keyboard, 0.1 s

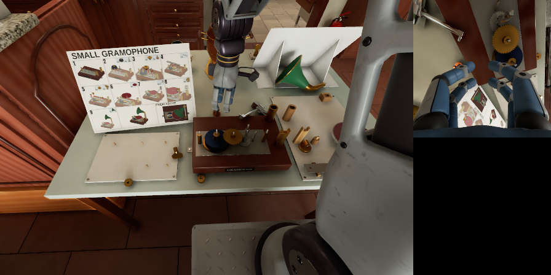R 57 404 451, 0 100 -1, -30 -1 -96, 23, tips 18 -20 146, 18 19 146, -18 19 146, -18 -19 146. Base. Head -3 53. Camera 554, 0 79 61, 100 0 0

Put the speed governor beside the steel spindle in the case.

> a5 f5 w21 e4
